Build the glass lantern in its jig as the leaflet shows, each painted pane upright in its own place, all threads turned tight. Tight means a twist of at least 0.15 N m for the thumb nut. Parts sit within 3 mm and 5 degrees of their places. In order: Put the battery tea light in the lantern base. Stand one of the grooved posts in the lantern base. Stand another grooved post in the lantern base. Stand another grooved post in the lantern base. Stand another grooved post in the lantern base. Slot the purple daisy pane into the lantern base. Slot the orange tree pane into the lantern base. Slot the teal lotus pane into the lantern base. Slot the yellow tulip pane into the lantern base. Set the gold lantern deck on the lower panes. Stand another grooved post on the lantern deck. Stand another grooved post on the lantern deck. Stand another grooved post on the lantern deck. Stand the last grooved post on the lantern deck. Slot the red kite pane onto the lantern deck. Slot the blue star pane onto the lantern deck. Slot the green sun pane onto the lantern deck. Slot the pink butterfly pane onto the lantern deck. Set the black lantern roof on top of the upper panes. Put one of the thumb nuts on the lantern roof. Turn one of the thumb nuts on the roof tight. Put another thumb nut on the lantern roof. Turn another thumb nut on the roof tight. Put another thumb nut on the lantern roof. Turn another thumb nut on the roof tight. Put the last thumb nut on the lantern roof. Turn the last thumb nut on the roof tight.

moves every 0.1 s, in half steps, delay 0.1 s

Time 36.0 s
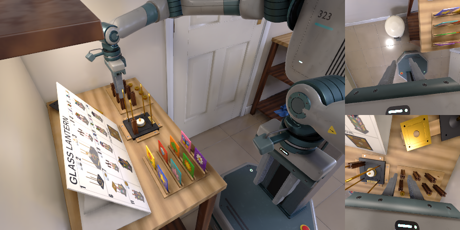C541 R442636439500600500450500586036e503556497 L556615312500600500450500586046e589543234

R502530500
Re495502492
hold
hold
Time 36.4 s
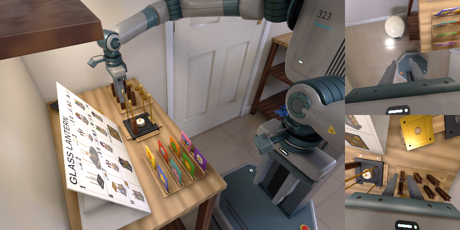C541 R442641439500600500450500586036e503558496 L556615312500600500450501586046e589543234

hold
R502498498500500500474
hold
hold
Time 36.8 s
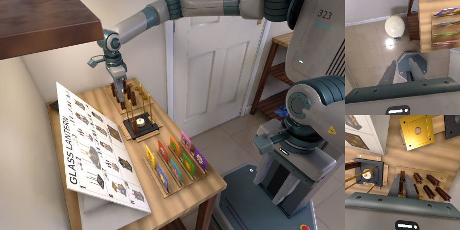C541 R442641439500600500450500586017e503557496 L556615312500600500450501586046e589543234

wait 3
R504474500
R504448500
R502414500
R504392496
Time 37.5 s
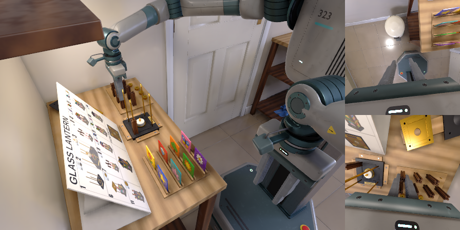C541 R442637439500600500450500586017e503555497 L556615312500600500450501586046e589543234

R511376491
R519370486
R532370475e494456500
R543376465
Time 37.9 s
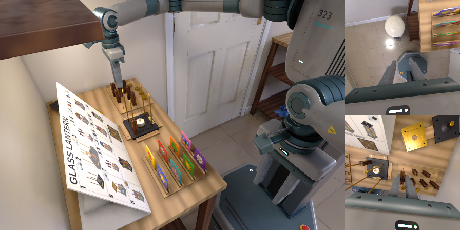C541 R443619438500600500450500586017e504550498 L556615312500600500450501586046e589543234

R554382456
R560390449
R573410438
R586436427
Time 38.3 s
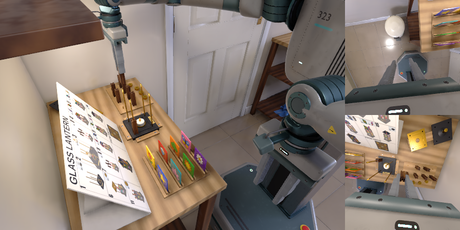C541 R452597430500600500450500587017e502543497 L556615312500600500450501586046e589543234

R595464418
R601486414
R597496416e475496462
R590502425e475498458
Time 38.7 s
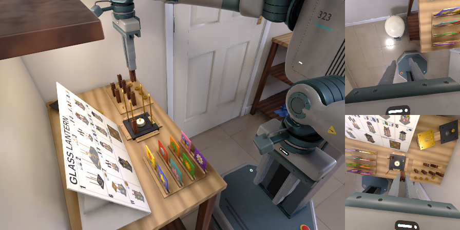C541 R467591417499600500450499586017e499542492 L556615312500600500450501586046e589543234

R569506441
R549512460
R528518478
R515520489
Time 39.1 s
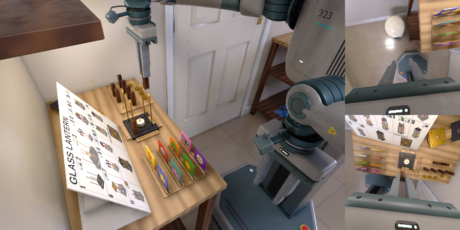C541 R477593407500600500450500587017e496542488 L556615312500600500450500586046e589543235

R506516497
hold
hold
hold
